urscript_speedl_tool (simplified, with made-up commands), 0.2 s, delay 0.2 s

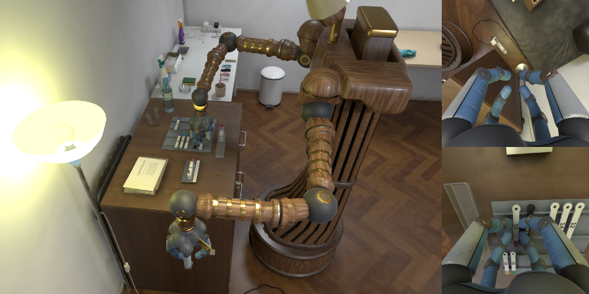R -104 1180 1376, 0 100 0, -60 0 80, 27, tips 0 -23 179, 23 0 179, 0 23 179, -23 0 179. L -109 1044 602, 0 100 0, 3 0 -100, 33, tips 0 26 179, 26 0 179, 0 -26 178, -27 0 179. Base. Camera 2062, 0 67 74, 100 0 0

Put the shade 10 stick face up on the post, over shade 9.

right: speedl(in_tool([0.003, 0.004, 0.011, 0.00, 0.00, 0.00]), a=5)
right: rq_move(220)
right: set_thumb([0.000, 0.000, 0.000])
right: set_index([0.000, 0.000, 0.000])
right: set_middle([0.000, 0.000, 0.000])
right: set_ring([0.000, 0.000, 0.000])
left: speedl(in_tool([0.000, 0.000, 0.000, 0.00, 0.00, 0.00]), a=5)
left: rq_move(212)
left: set_thumb([0.000, 0.000, 0.000])
left: set_index([0.000, 0.000, 0.000])
left: set_middle([0.000, 0.000, 0.000])
left: set_ring([0.000, 0.000, 0.000])
set_base([0.000, 0.000, 0.00])
